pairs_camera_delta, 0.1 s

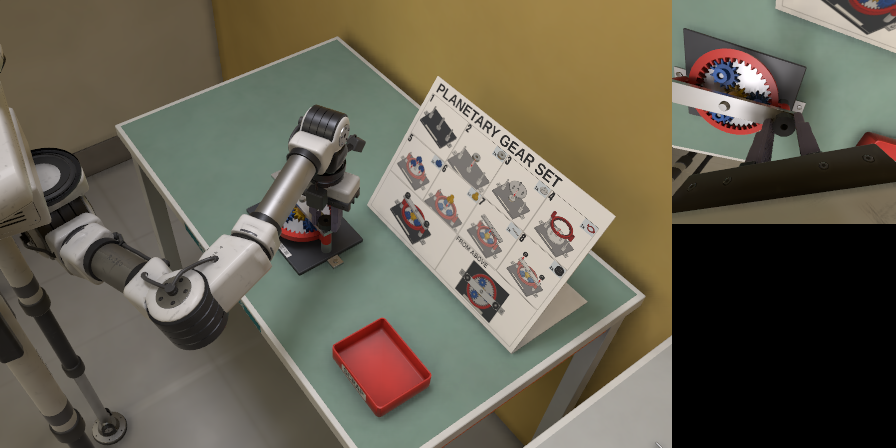R -18 -6 1299, 0 65 76, 90 33 -29, 29. Base. Camera 1932, 0 -65 -76

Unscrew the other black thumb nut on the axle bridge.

position x=+0 y=+0 z=-1 rotation rx=+0.1 ry=-19.3 rz=-22.3 grip=-29 | base forward=+0 left=+0 turn_left=+0.0
